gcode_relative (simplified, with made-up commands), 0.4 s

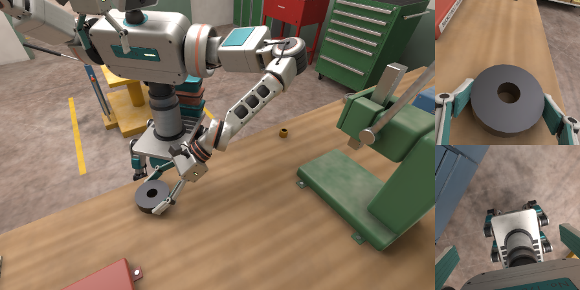R 343 11 1158, 0 0 -100, 0 -100 0, 144. L 669 292 880, 52 -62 -59, -77 -64 0, 99. Camera 996 585 1441, -71 -21 -68, -27 96 -1

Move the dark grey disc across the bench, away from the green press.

T2 G91 G1 X0.5 Y-0.6 Z-3.0 A0.0 B0.0 C0.0 S130.3
